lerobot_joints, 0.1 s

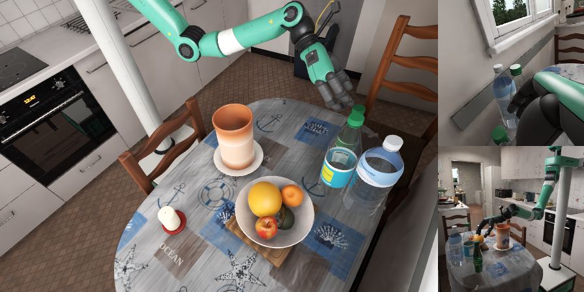R joints -19 32 78 -40 -72 105, 865 140 269, 66 22 -72, 31 -95 0, 57, tips 21 17 153, 30 94 154, 6 95 154. Camera 993 -478 748, -50 43 -75, 76 63 -15
{"j1.pos": -19.4, "j2.pos": 31.9, "j3.pos": 78.4, "j4.pos": -40.0, "j5.pos": -72.1, "j6.pos": 105.4, "grip.pos": 48, "thumb_x.pos": 21.3, "thumb_y.pos": 17.2, "thumb_z.pos": 153.3, "index_x.pos": 29.8, "index_y.pos": 94.1, "index_z.pos": 154.4, "middle_x.pos": 5.7, "middle_y.pos": 94.9, "middle_z.pos": 154.1}

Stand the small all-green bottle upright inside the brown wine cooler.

{"j1.pos": -19.4, "j2.pos": 31.9, "j3.pos": 78.0, "j4.pos": -40.2, "j5.pos": -71.7, "j6.pos": 105.9, "grip.pos": 47, "thumb_x.pos": 21.3, "thumb_y.pos": 20.2, "thumb_z.pos": 153.3, "index_x.pos": 29.8, "index_y.pos": 96.1, "index_z.pos": 154.4, "middle_x.pos": 4.9, "middle_y.pos": 96.2, "middle_z.pos": 154.6}
